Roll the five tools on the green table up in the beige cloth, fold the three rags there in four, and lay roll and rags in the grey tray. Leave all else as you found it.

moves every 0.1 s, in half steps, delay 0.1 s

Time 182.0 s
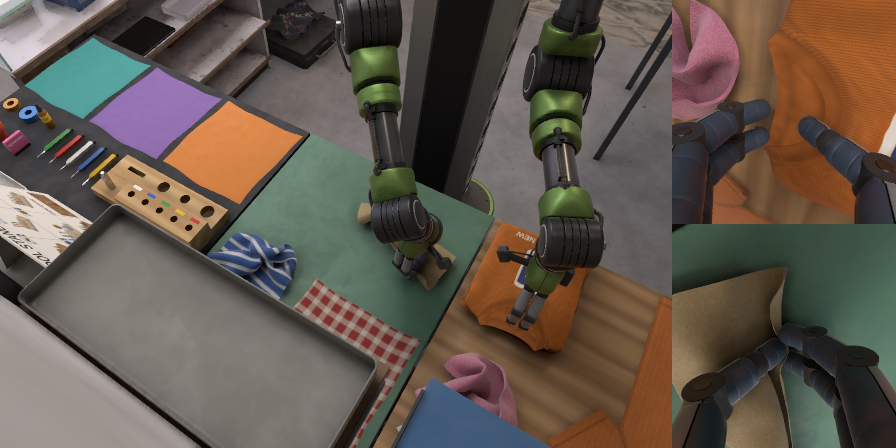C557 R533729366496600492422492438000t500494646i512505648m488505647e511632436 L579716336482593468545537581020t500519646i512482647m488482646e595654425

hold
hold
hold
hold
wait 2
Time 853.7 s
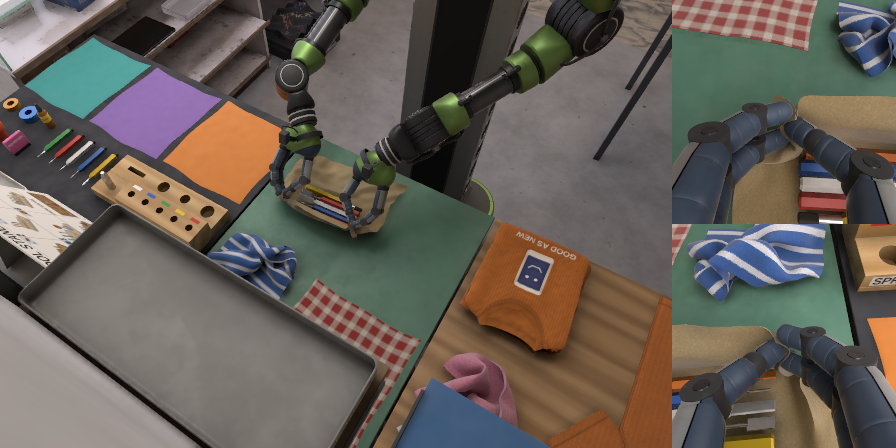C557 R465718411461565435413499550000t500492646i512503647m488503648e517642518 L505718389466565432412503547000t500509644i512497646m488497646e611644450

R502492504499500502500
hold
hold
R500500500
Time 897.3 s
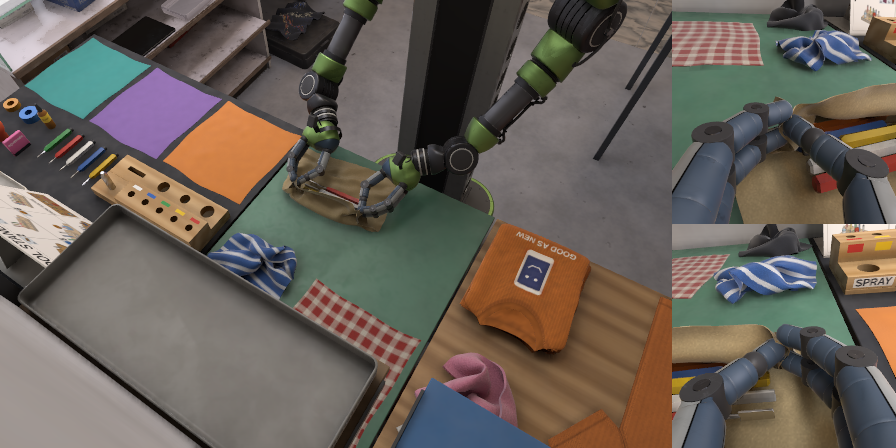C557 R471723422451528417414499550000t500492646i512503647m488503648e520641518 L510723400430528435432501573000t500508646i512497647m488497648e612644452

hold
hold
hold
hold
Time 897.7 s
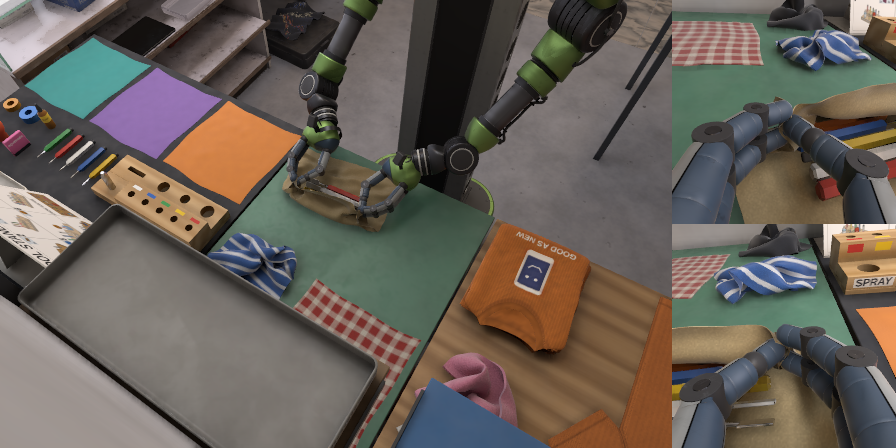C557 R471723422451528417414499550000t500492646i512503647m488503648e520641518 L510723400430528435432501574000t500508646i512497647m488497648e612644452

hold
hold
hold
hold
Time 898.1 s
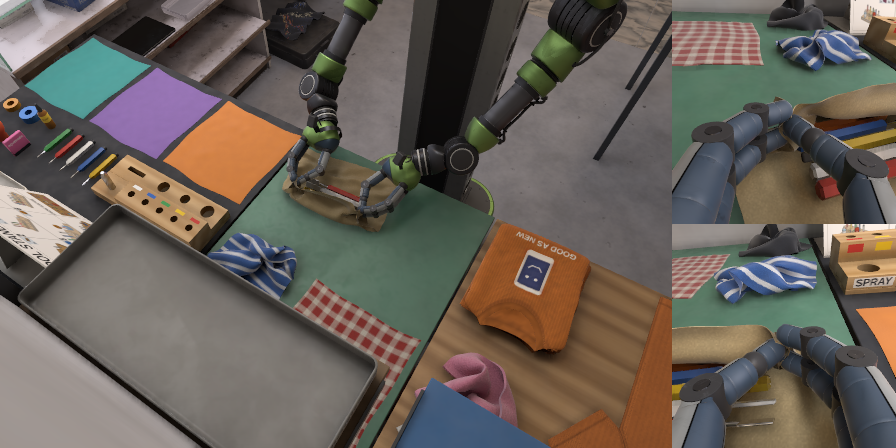C557 R471723422451528417414499550000t500492646i512503647m488503648e520641518 L510723400430528435432501574000t500508646i512497647m488497648e612644453

hold
hold
hold
R499494494509500494500 L497494498506498492500
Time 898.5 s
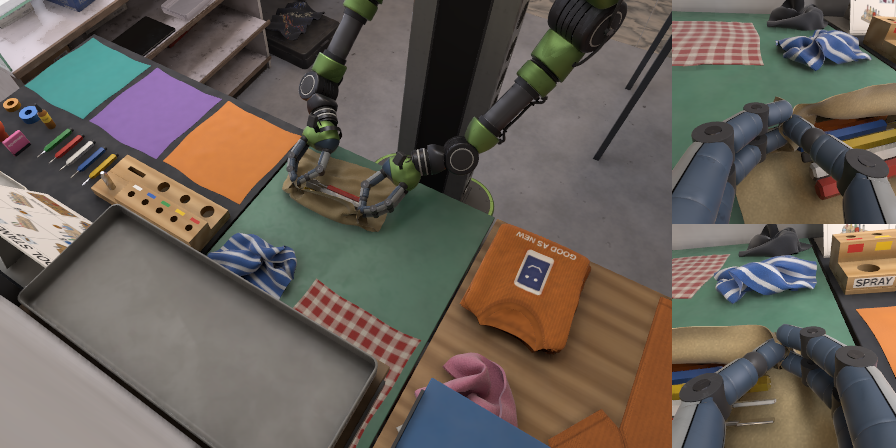C557 R471723422451528417414499550000t500492646i512503647m488503648e520641518 L510723400430528435432501574000t500508646i512497647m488497648e612644453

R494490488517500490500 L493490492514498485500
R492486484525500487500 L491486488519496479500
R490488483526500485500 L492488487520496477500
R492488484526500485500 L492488484520496477500
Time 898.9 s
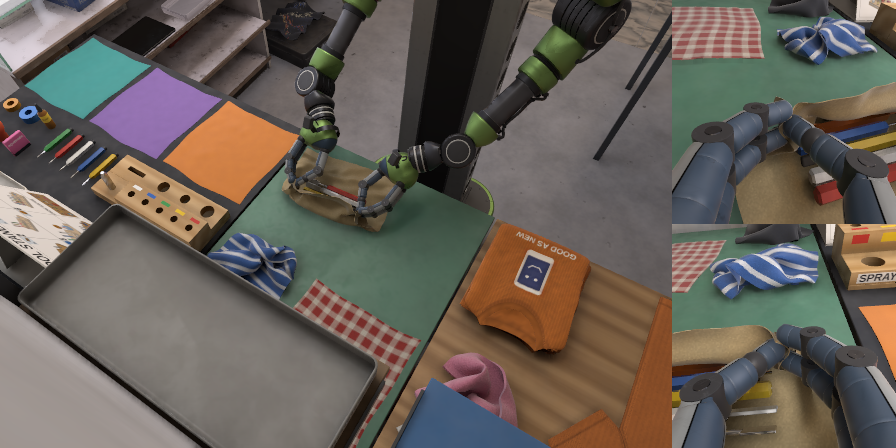C557 R470722420454541421413499550000t500492646i512503647m488503648e521640521 L509722399434541437431501573000t500508646i512497647m488497647e615643454

R490488483526500485500 L492488484520496477500
R490490483525498484500 L490490483521494479500
R488492483523494480500 L489492484521492479500
R488494483521492479500 L489494484521490479500
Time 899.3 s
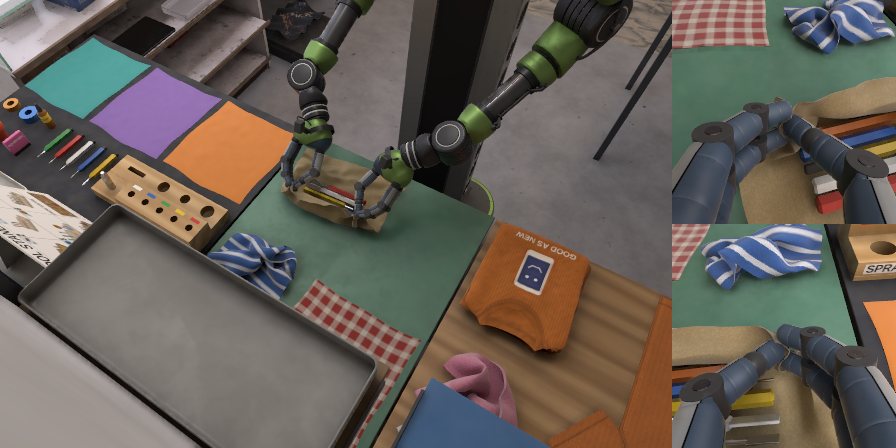C557 R469721417460557428413500549000t500492646i512503647m488503648e521640521 L507720396442557441429502571000t500508646i512497647m488497647e614643455

R488494483521490479500 L490494483521490479500
R489494484521490479500 L490494483521490479500
R488494483521490479500 L490496483520490480500
R488496483521490479500 L490496483520490480500
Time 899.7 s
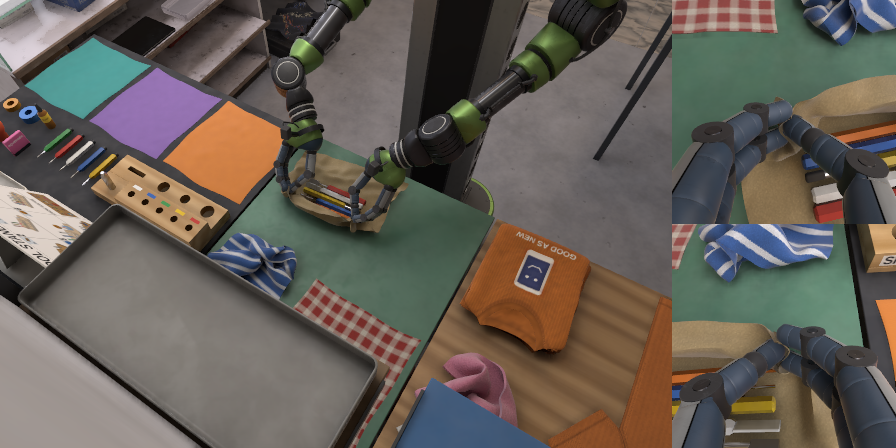C557 R467720414472570434410506544000t500492646i512503647m488503648e518642516 L506720393453570446426502567000t500508646i512497647m488497647e611644453

R489496482521490479500 L489496482520490480500
R488498483523492477500 L489498482523488480500
R488498483524494475500 L489498482525486481500
R489500482524494475500 L489500484527484481500
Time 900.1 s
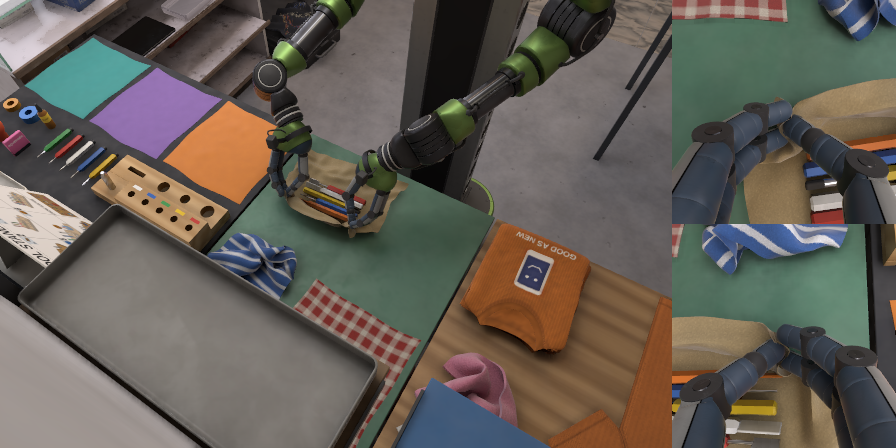C557 R465720411486581443410512541000t500492646i512503647m488503648e512644508 L504720390466581453422503562000t500508646i512497647m488497647e605645449

R487502480522494474500 L489502484527482481500
R490504480522494474500 L488502483527482481500
R487506480521494476500 L489506482526482482500
R489506479523494477500 L489506482526484482500
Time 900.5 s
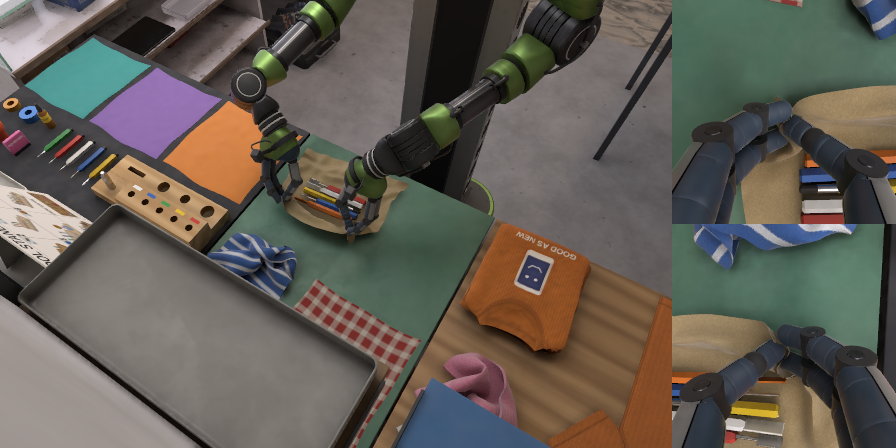C557 R463721408498588453411520540000t500492646i512503647m488503648e505645502 L502720387478590463417502555000t500508646i512497647m488497647e599645445

R487506480523496477500 L489508482523484483500
R492504487 L491504488517488488500
R498502493509498492500
hold
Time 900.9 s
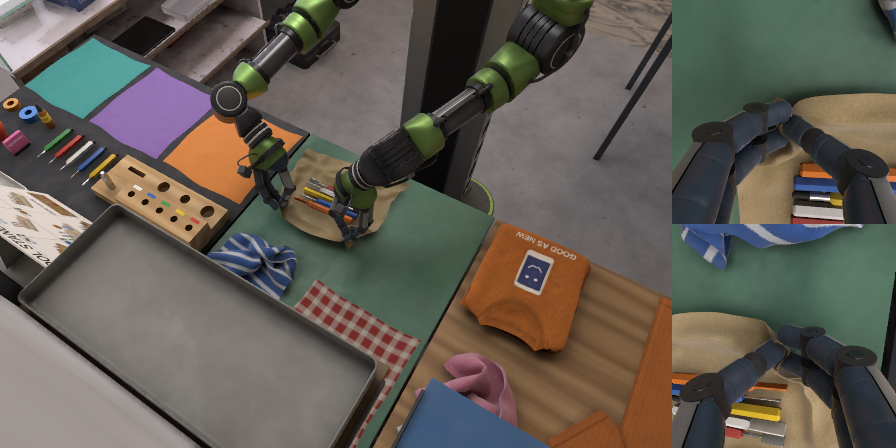C557 R461723405511593464412526541000t500492646i512503647m488503648e496645492 L500722384490596474412503548000t500508646i512497647m488497647e590644439

hold
hold
hold
hold
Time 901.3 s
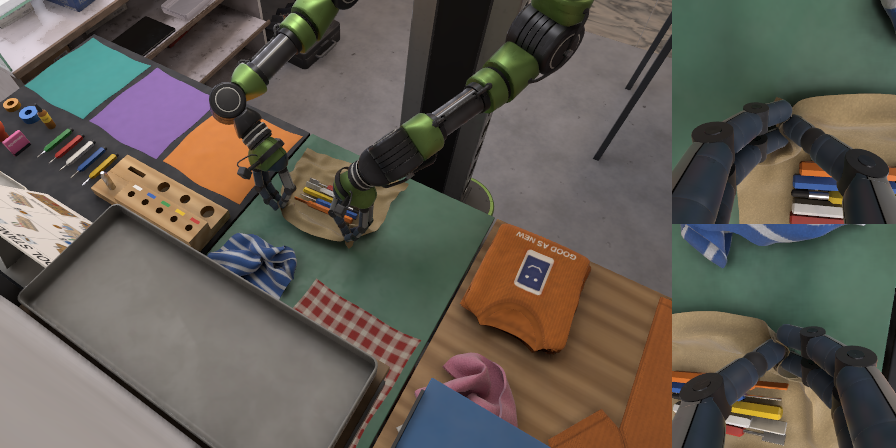C557 R462722406511593464412526540000t500492646i512503647m488503648e496644491 L501722385490596474412503548000t500508646i512497647m488497647e590644439

L501500498
hold
L502500501
L502500501
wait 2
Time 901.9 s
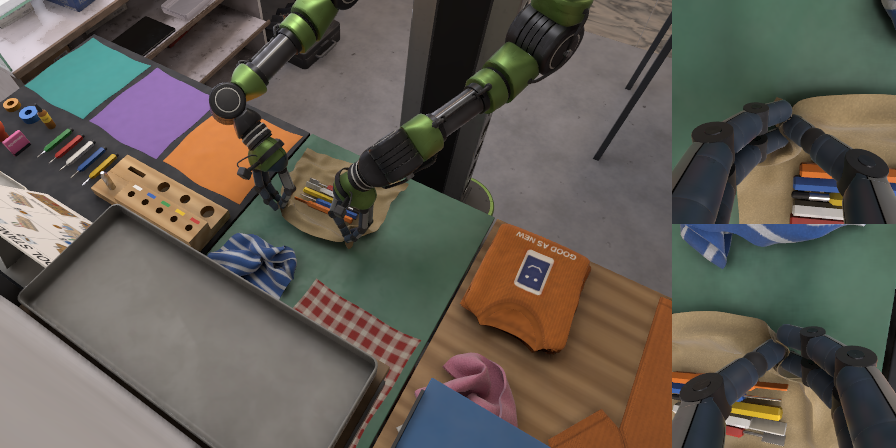C557 R462722405511593464412526540000t500492646i512503647m488503648e495644491 L501722384490596474412503548000t500508646i512497647m488497647e590644439

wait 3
Lt500489494i500508495m500507495
Lt500501498i500496498m500495498
Lt500510499i500487499m500486499
Lt500512500i500485499m500485500
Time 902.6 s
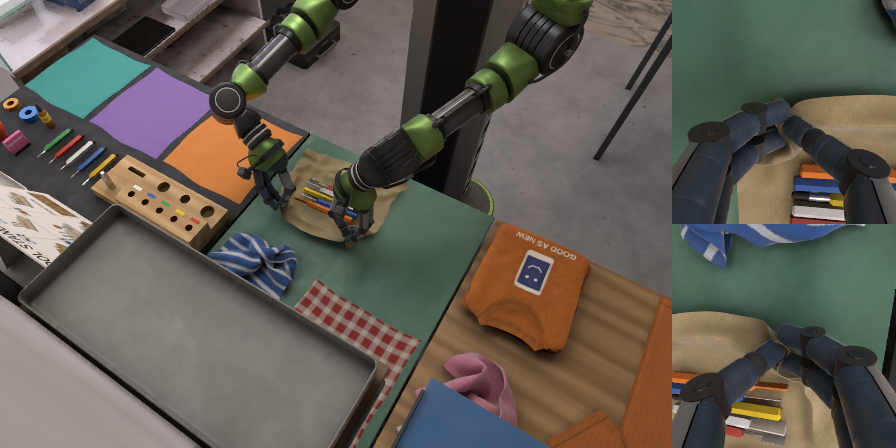C557 R461722405511593464412526540000t500492646i512503647m488503648e495644491 L501722384490596474412503548000t500509644i512494646m488493645e590644439

Lt500511501i500487500m500487501
Lt500505501i500493501m500494501
Li500498501
hold
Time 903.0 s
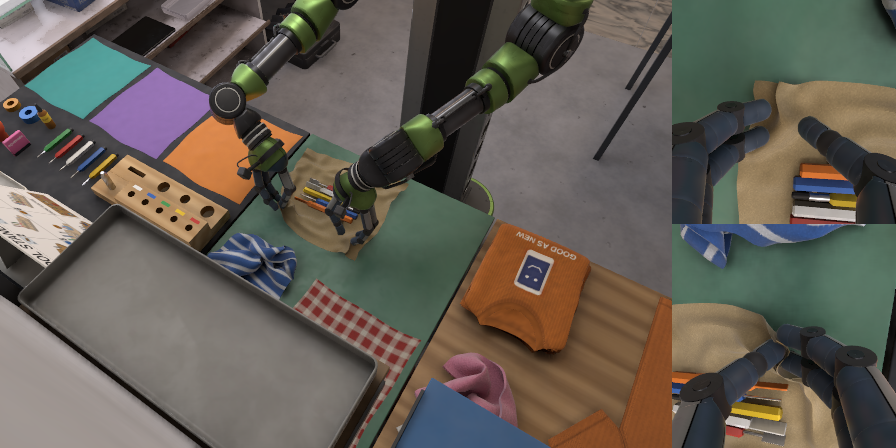C557 R461722405511593464412526540000t500492646i512503647m488503648e495644491 L501722384490596474412503548021t500520646i512482647m488482647e590644439

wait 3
L502498501
hold
hold
L505484504502506497500
L508472503503510492500
L508464503504514491500
L508466503504514491500
